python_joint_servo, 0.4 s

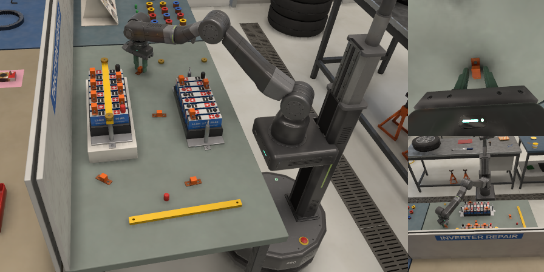R joints 32 66 33 0 81 -79, 636 -441 13, 0 0 -100, 73 -69 0, 34. Torso joints 407. Base. Camera 765 1121 1067, -21 -70 -68, -97 21 8
arm.servo_j([0.564, 1.146, 0.577, 0.001, 1.413, -1.378])
arm.gripper.move(0.034)
torso.move(0.407)
base.move(0.000, 0.000, 0.000)

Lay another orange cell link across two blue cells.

arm.servo_j([0.565, 1.152, 0.578, 0.001, 1.408, -1.379])
arm.gripper.move(0.000)
